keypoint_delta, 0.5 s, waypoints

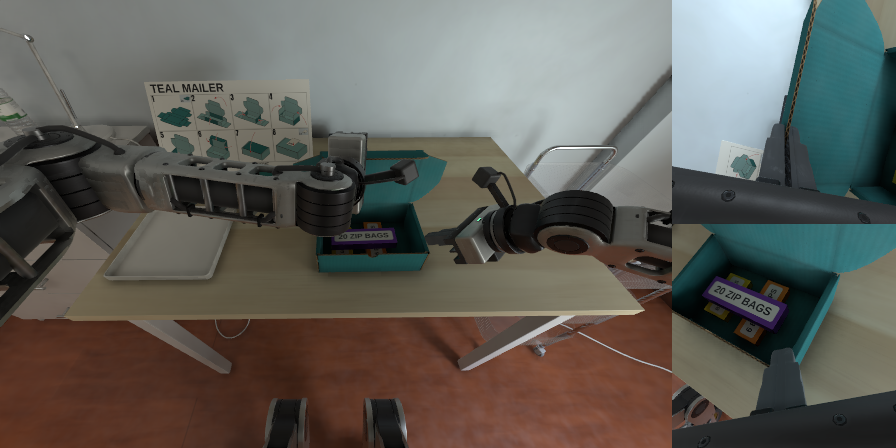R 191 368 293, -42 76 49, 76 0 65, 0. L 44 244 383, 27 31 91, 0 95 -32, 2. Base. Head 0 48. Camera 1215, 0 74 67, 100 0 0

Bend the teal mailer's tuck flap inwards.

R500499501496501497503501503 L500472512500534480500545484 B500500500 E499500
